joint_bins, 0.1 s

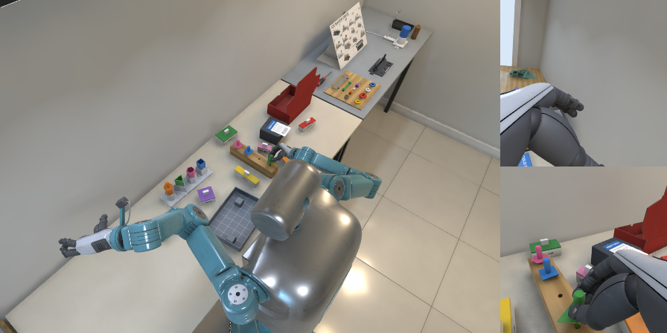R joints -34 49 26 122 30 -44 84, 400 -456 117, 50 39 -78, 62 -78 0, 8, tips 15 36 124, 22 59 125, 4 59 125. L joints 85 -22 30 124 -55 -103 28, 478 379 543, 84 -14 -53, -17 -99 0, 96, tips 15 12 123, 21 -106 124, 4 -106 125. Torso joints 383. Base. Camera -112 453 1381, 35 -50 -79, -79 -61 3

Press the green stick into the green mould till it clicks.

129 133 137 136 135 115 131 0 128 128 128 128 128 128 128 128 128 128 128 128 128 128 128 128 255 128 128 128 128 128 128 128 128 128 128 128 128 128
